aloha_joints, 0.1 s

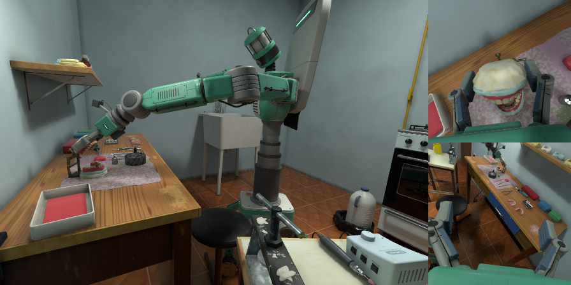R joints 145 49 20 90 24 -62 72, 548 -299 475, 17 94 -31, 98 -15 9, 116. L joints 91 60 76 66 71 28 32, 733 618 236, 78 13 -61, 17 -99 0, 72. Torso joints 216. Base. Camera 275 1230 391, 6 -98 -20, -100 -7 4
[1.583, 1.041, 1.320, 1.144, 1.239, 0.497, 0.554, 0.62, 2.536, 0.851, 0.355, 1.568, 0.423, -1.087, 1.261, 1.00, 0.216, 0.000, 0.000, 0.000]

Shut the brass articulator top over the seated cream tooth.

[1.561, 1.068, 1.307, 1.192, 1.175, 0.475, 0.624, 0.61, 2.534, 0.851, 0.355, 1.567, 0.423, -1.087, 1.261, 1.00, 0.216, 0.000, 0.000, 0.000]
